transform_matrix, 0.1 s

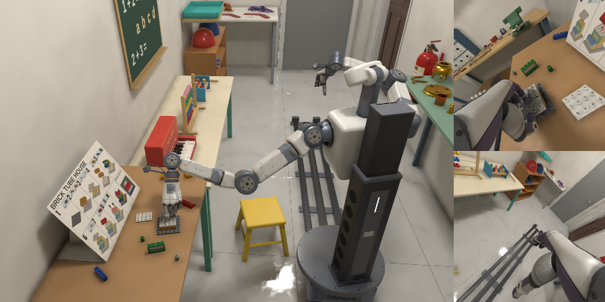R 564 -26 234, 0 0 -100, 100 0 0, 96, tips 15 -12 123, 21 106 124, 4 106 125, -13 107 122, -28 104 102. L -54 857 32, -6 9 -99, 100 -7 -7, 8, tips 17 -29 106, 18 -62 108, 6 -44 67, -10 -42 60, -22 -40 55. Base. Camera -1167 780 1076, 82 -13 -56, -17 -99 -2
right matrix: -0.001 1.000 0.000 0.564 1.000 0.001 0.000 -0.026 0.000 0.000 -1.000 0.234; gripper: 0.096; thumb: 0.015 -0.012 0.123; index: 0.021 0.106 0.124; middle: 0.004 0.106 0.125; ring: -0.013 0.107 0.122; little: -0.028 0.104 0.102
left matrix: 0.071 0.996 -0.062 -0.054 0.994 -0.065 0.088 0.857 0.084 -0.068 -0.994 0.032; gripper: 0.008; thumb: 0.017 -0.029 0.106; index: 0.018 -0.062 0.108; middle: 0.006 -0.044 0.067; ring: -0.010 -0.042 0.060; little: -0.022 -0.040 0.055
base: 0.000 0.000 0.000

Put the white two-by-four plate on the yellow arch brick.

left matrix: 0.071 0.996 -0.062 -0.054 0.994 -0.065 0.088 0.857 0.083 -0.067 -0.994 0.029; gripper: 0.007; thumb: 0.017 -0.031 0.106; index: 0.019 -0.059 0.107; middle: 0.006 -0.044 0.068; little: -0.021 -0.040 0.054
